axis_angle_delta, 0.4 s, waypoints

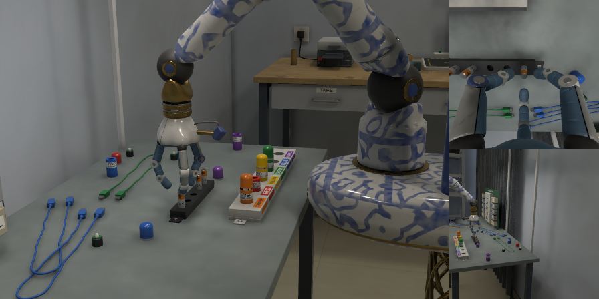R 489 149 73, 1 -1 -100, 50 87 -1, 39, tips 0 -27 147, 24 14 147, -24 14 147. Base. Camera 61 1266 489, 27 -92 -28, -96 -28 -2

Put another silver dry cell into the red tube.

position: 0.0 0.1 -1.8; rotation: 0.45 0.18 -0.87 0.5; gripper: 1.2; thumb: 0.0 1.2 -0.2; index: -1.3 -0.7 -0.3; middle: 1.3 -0.8 -0.3
base: 0.0 0.0 0.0
